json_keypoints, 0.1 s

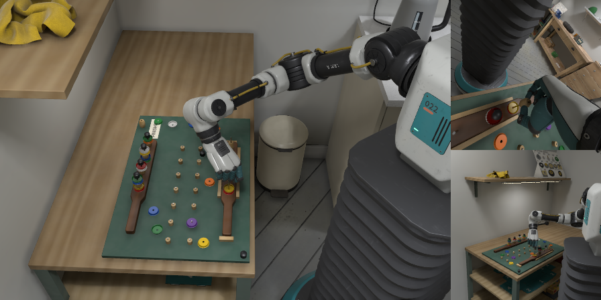R 319 -377 93, 0 0 -100, -16 99 0, 7, tips 18 31 107, 18 61 108, 6 45 63, -10 43 56, -22 42 51. Base. Camera 769 324 1048, -37 -60 -71, -85 53 0
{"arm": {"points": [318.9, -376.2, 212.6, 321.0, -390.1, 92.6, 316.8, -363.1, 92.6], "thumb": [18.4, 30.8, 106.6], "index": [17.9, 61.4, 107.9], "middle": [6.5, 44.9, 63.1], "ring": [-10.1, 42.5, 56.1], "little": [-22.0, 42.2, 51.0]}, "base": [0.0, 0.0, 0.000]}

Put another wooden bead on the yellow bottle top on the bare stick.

{"arm": {"points": [318.0, -376.8, 195.8, 319.6, -387.1, 75.9, 316.5, -367.3, 75.8], "thumb": [18.5, 35.7, 104.1], "index": [19.0, 54.5, 104.9], "ring": [-10.5, 42.0, 56.6], "little": [-21.6, 42.3, 51.1]}}
